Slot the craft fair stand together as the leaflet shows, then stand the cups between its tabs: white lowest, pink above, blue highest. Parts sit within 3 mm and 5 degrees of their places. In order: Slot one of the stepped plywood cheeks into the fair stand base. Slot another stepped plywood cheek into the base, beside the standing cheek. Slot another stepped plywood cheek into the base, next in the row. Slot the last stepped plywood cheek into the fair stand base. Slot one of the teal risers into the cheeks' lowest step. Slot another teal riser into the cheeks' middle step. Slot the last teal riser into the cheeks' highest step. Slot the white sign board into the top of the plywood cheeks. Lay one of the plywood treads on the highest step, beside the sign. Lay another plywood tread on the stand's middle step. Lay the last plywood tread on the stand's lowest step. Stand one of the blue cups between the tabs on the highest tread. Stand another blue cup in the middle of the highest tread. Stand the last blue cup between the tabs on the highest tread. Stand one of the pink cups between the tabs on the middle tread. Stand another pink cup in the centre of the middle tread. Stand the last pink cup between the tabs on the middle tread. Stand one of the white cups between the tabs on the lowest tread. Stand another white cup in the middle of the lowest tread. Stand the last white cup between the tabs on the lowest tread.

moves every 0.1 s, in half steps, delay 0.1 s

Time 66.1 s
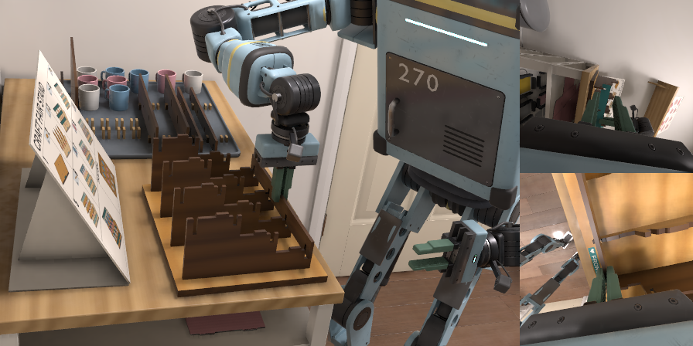C526 R533660543501600501405501469005e493601607 L595665509407500463500400500024e686626477

R500510500
R500512500
R500512500
R499514502
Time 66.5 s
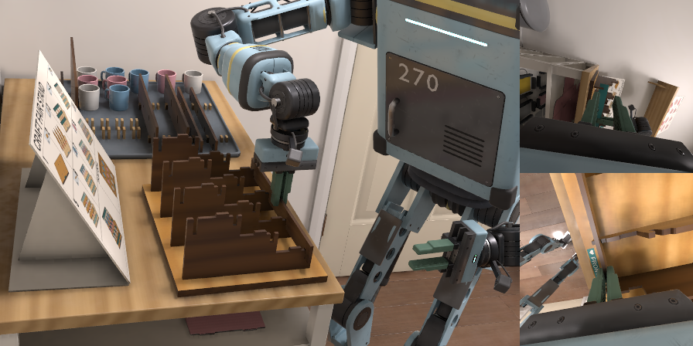C526 R533662543501600500405501469005e493602608 L595664509407500463500400500024e686626477

R500516504
R499498502502500501500
R500494500
hold
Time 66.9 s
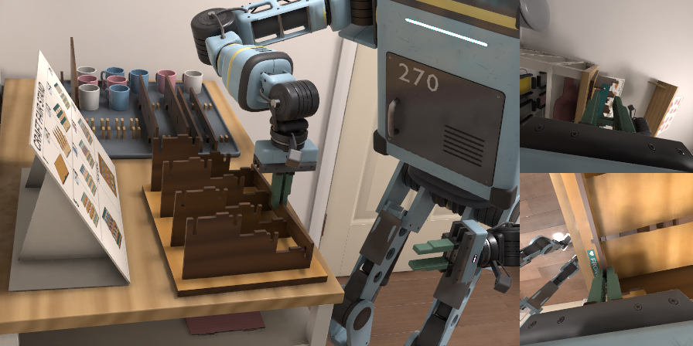C526 R533662543501600500405501469005e493603608 L595665509407500463500400500024e686626477

hold
hold
hold
hold
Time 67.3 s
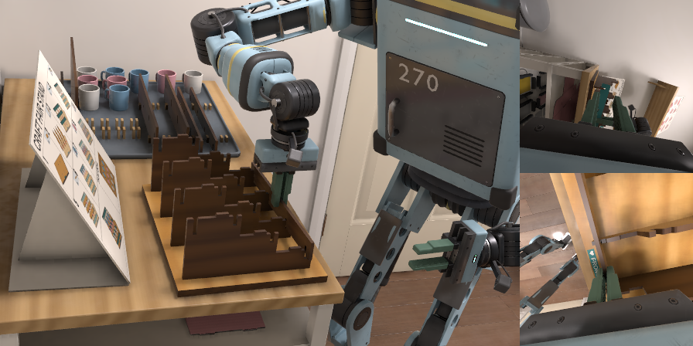C526 R533662543501600500405501469005e493603608 L595665509407500463500400500024e686626477

hold
R499492502502500501500
R499484502
R502480501
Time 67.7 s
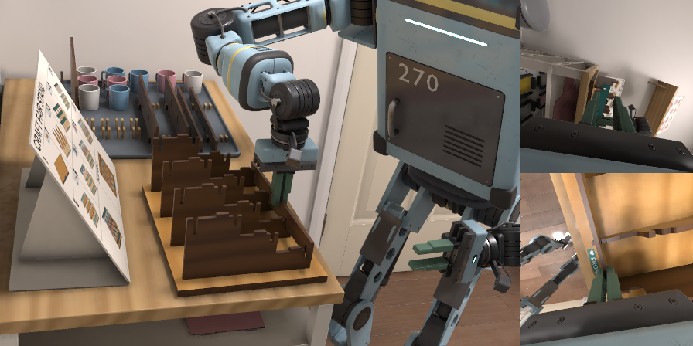C526 R533661543500600501405500469005e493602607 L595665509407500463500400500024e686626477

R502482501
R500482500
R500482500
R500488500
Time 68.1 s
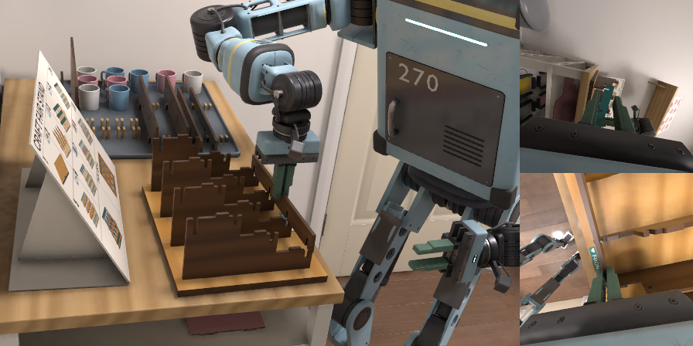C526 R533657543500600501405500469005e492600607 L595665509407500463500400500024e686626477

hold
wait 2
R499502497
R499506497
R500510500
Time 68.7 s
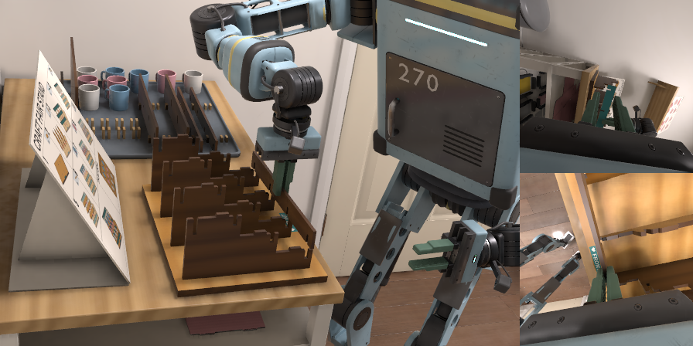C526 R533656543500600501405501469005e493600607 L595665509407500463500400500024e686626477

R500510500
R500510500
R502512501
R502512501
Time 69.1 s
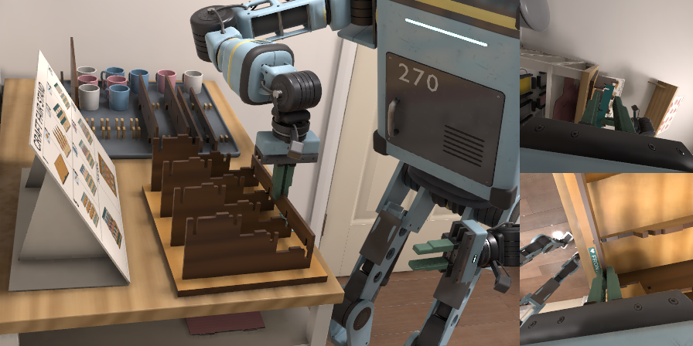C526 R533659543500600501405501469005e493601607 L595665509407500463500400500024e686626477

R500512500
R500512500
R500510500
R500510500
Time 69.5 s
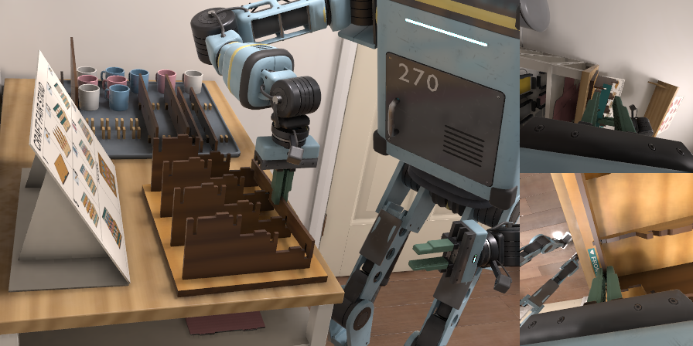C526 R534661543500600501405501469005e493603607 L595665509407500463500400500024e686626477

R500512500
R500512500
R500510500
R500510500
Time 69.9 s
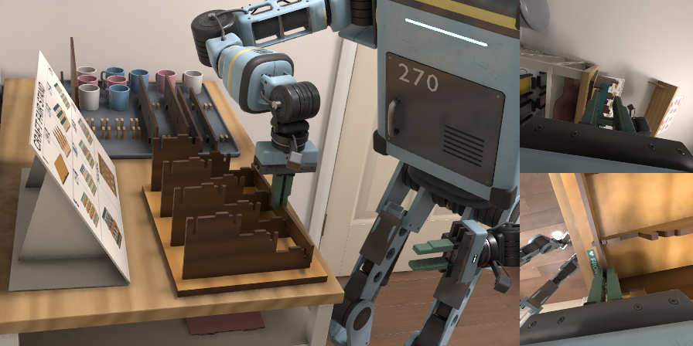C526 R533664543500600501405501469005e494604607 L595665509407500463500400500024e686626477

R500512500
R500512500
R500512500
R500510500
